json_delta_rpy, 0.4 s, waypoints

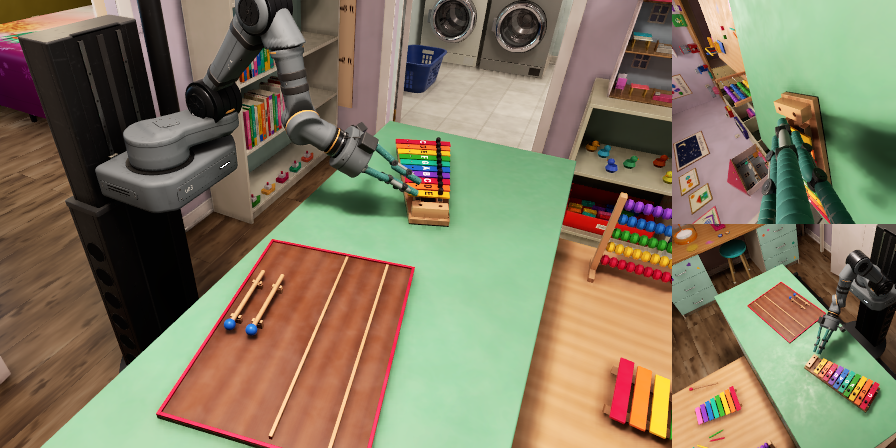R 601 234 87, 75 40 -52, -21 -60 -77, 21. Base. Camera 875 -710 665, -36 73 -58, 89 46 2

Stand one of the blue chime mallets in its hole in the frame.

{"arm": {"position": {"x": -22.4, "y": -125.2, "z": -5.8}, "rotation": {"roll": -20.2, "pitch": 8.4, "yaw": 11.3}}, "base": {"forward": -0.1, "left": 0.2, "turn_left": 0.0}}
